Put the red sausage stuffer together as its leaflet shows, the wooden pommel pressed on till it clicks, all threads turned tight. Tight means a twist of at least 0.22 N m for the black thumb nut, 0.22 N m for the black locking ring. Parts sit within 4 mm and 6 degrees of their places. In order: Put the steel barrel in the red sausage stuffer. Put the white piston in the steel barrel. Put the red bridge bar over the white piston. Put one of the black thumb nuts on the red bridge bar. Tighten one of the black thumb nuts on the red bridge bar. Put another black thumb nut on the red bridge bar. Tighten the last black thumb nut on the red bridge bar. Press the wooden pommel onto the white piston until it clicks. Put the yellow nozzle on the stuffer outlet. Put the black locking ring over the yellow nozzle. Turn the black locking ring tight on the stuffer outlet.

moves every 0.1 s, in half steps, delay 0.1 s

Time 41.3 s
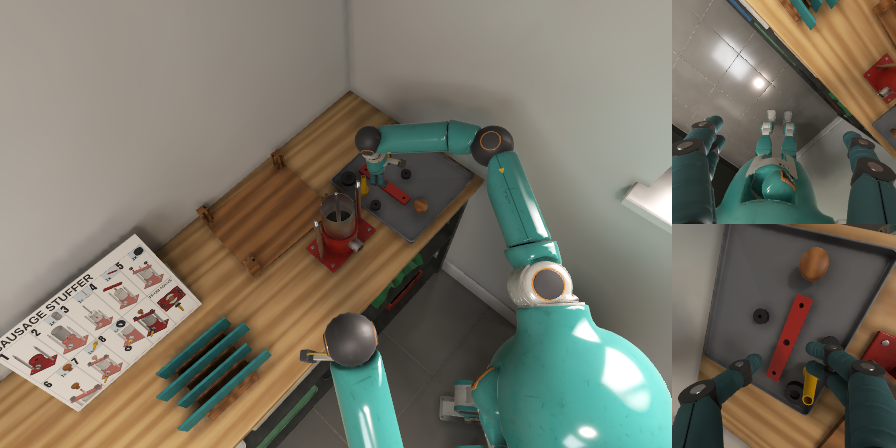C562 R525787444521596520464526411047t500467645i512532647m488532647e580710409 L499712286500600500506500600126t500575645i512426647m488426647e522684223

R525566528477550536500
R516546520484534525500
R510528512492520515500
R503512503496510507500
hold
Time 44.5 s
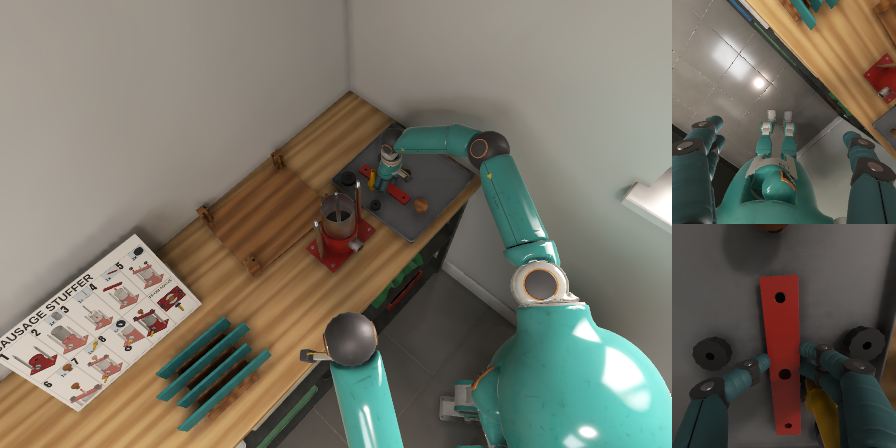C562 R528813449500600500432500427028t500477645i512522646m488522646e579716410 L499712286500600500506500600126t500575645i512426647m488426647e522684223

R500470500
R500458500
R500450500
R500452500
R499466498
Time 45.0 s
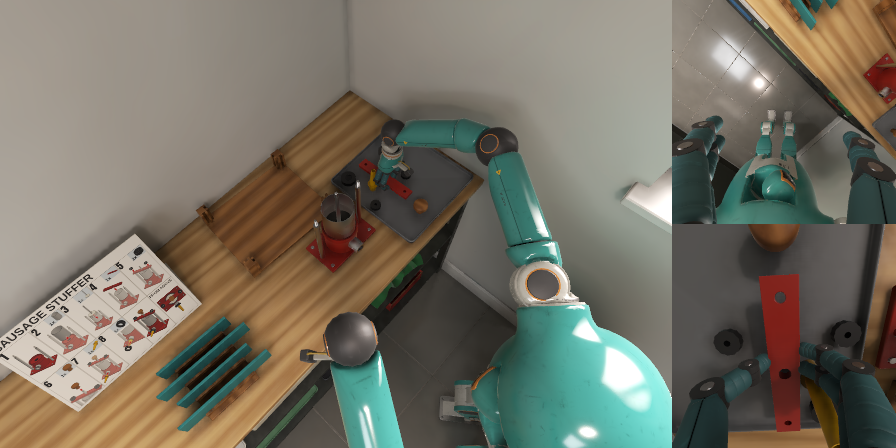C562 R528803449500600500432500427028t500477645i512522646m488522646e583714410 L499712286500600500506500600126t500575645i512426647m488426647e522684223

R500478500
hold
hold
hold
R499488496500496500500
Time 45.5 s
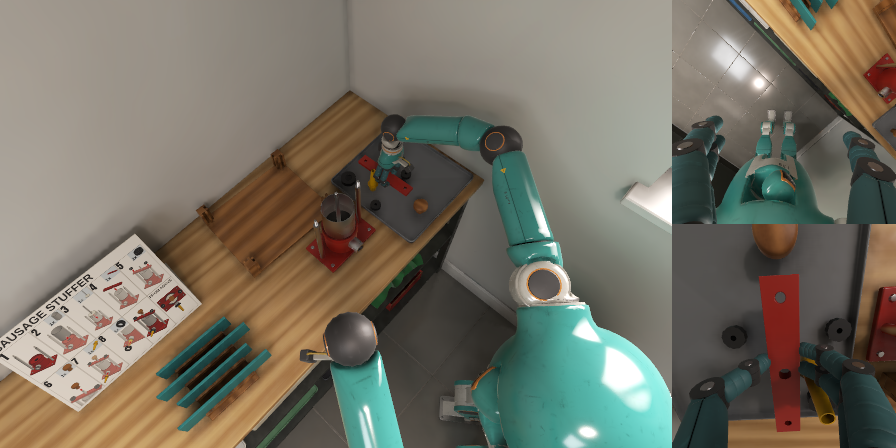C562 R528799449500600500432500427028t500477645i512522646m488522646e586712410 L499712286500600500506500600126t500575645i512426647m488426647e522684223

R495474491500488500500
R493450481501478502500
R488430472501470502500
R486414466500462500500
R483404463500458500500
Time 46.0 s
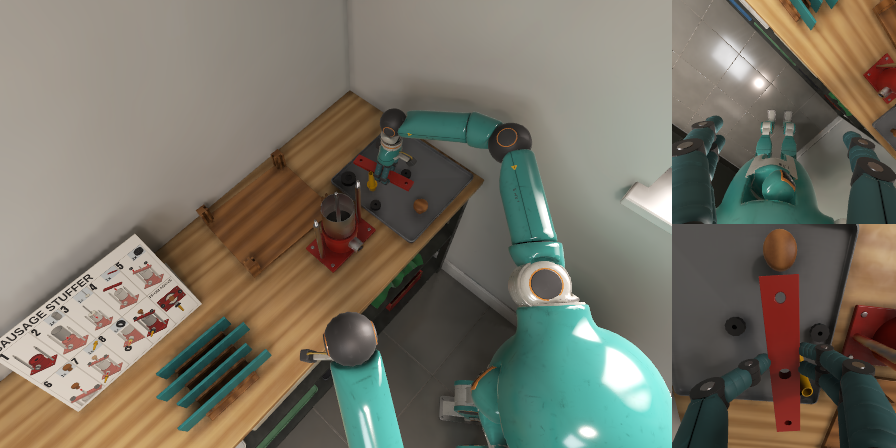C562 R526787444499600500447500415028t500477645i512522646m488522647e590710410 L499712286500600500506500600126t500575645i512426647m488426647e522684223

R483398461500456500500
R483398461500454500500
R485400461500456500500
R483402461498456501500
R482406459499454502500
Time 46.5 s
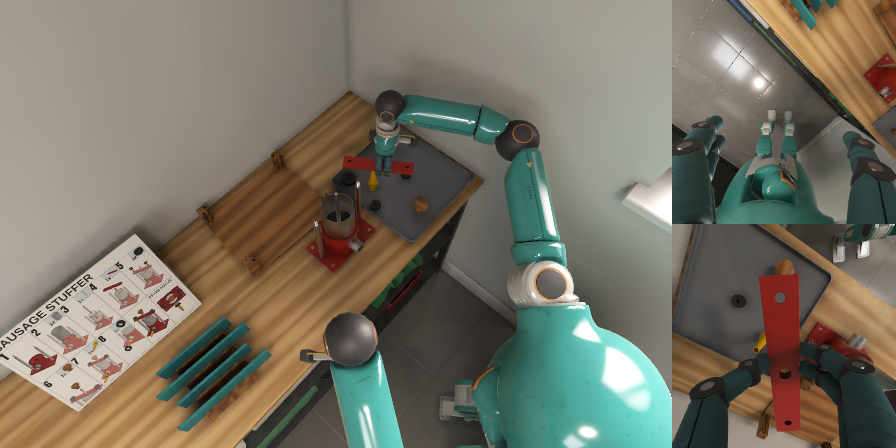C562 R522759434499600500487499401028t500477645i512522646m488522647e593707410 L499712286500600500506500600126t500575645i512426647m488426647e522684223

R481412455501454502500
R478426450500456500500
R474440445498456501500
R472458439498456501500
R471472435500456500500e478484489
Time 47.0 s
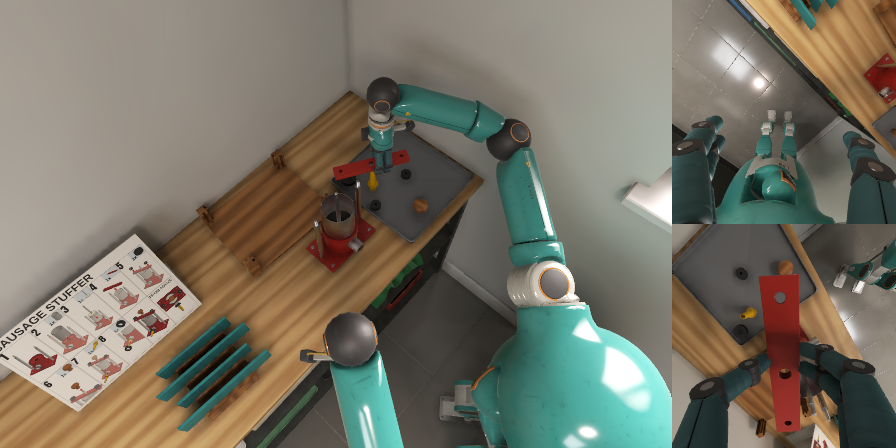C562 R515739420498600498530499405028t500477645i512522646m488522647e587704408 L499712286500600500506500600126t500575645i512426647m488426647e522684223

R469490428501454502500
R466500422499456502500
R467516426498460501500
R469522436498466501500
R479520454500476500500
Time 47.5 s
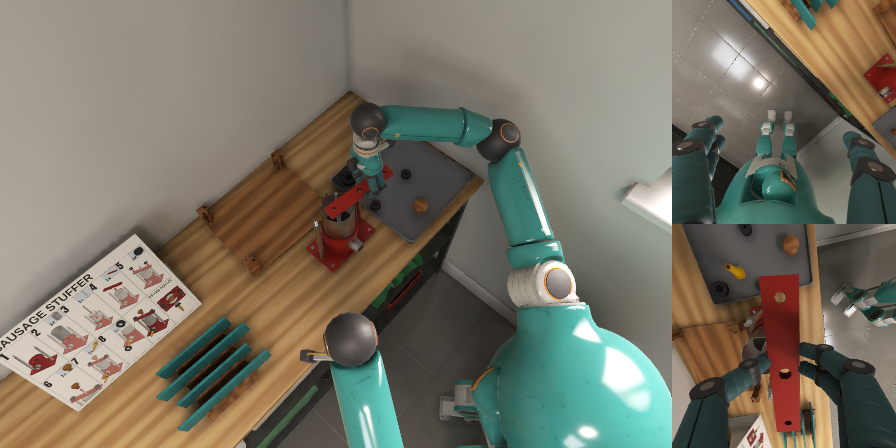C562 R507739401498600497565499424028t500477645i512522646m488522647e580701406 L499712286500600500506500600126t500575645i512426647m488426647e522684223

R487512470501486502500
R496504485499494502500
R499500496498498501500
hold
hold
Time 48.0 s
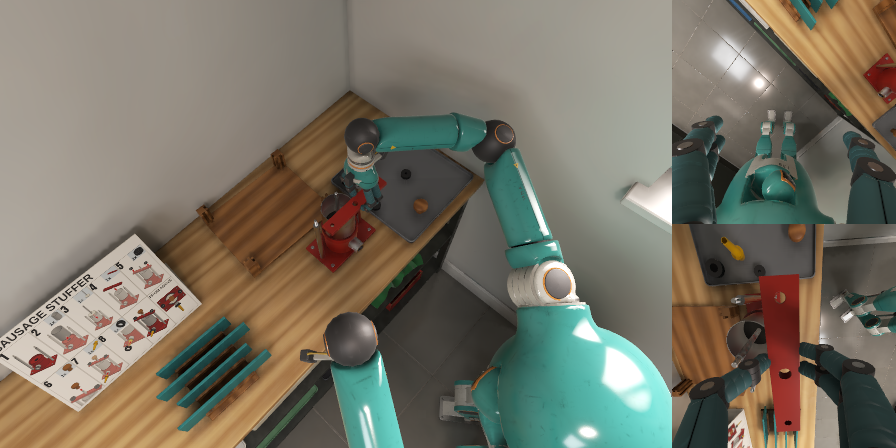C562 R504741395498600497572499431028t500477645i512522646m488522647e578701406 L499712286500600500506500600126t500575645i512426647m488426647e522684223

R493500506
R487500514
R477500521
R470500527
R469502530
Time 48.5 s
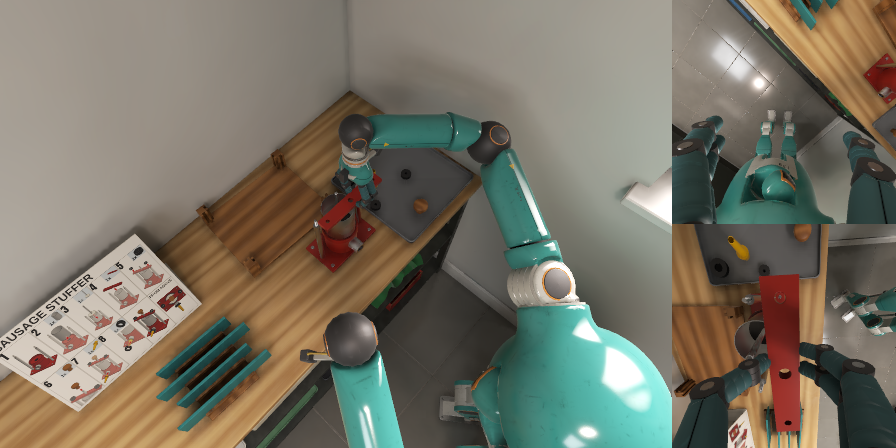C562 R501742399498600496572499431028t500477645i512522646m488522647e575701405 L499712286500600500506500600126t500575645i512426647m488426647e522684223

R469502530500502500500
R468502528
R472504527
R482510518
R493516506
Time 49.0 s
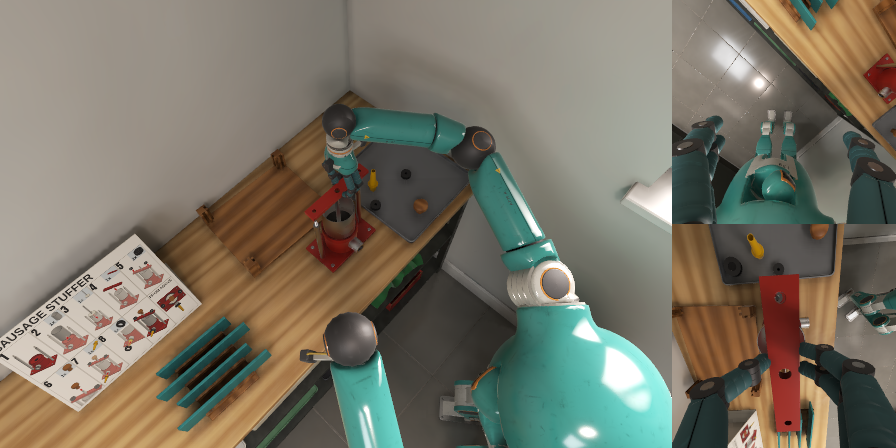C562 R492743406499600496572498430028t500477645i512522646m488522647e566701402 L499712286500600500506500600126t500575645i512426647m488426647e522684223

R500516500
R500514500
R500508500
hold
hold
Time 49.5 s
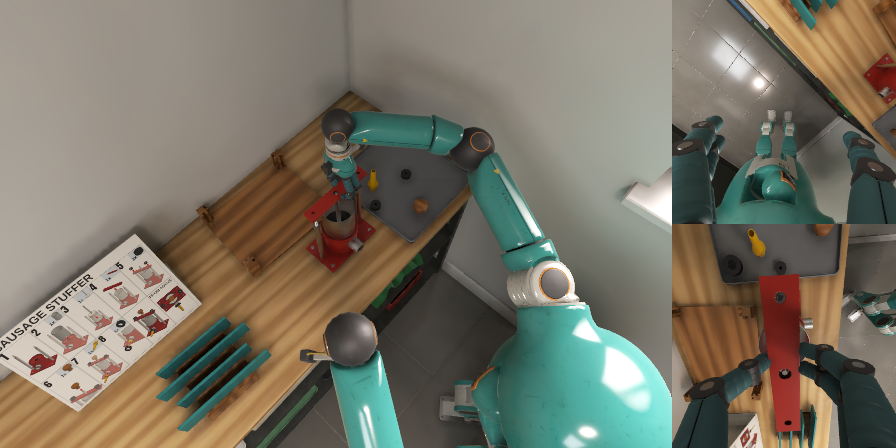C562 R492747407499600496572499430028t500477645i512522646m488522647e566703402 L499712286500600500506500600126t500575645i512426647m488426647e522684223

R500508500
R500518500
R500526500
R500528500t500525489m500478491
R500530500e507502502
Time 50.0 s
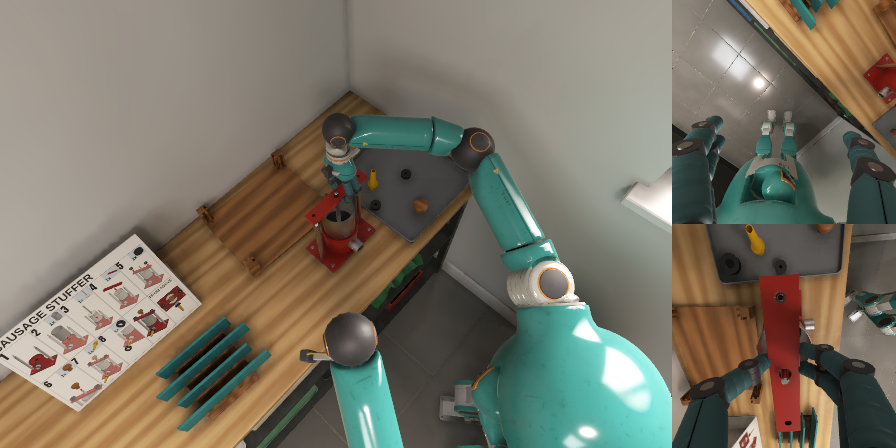C562 R492751407499600496572499430028t500477645i512522646m488522647e567704403 L499712286500600500506500600126t500575645i512426647m488426647e522684223

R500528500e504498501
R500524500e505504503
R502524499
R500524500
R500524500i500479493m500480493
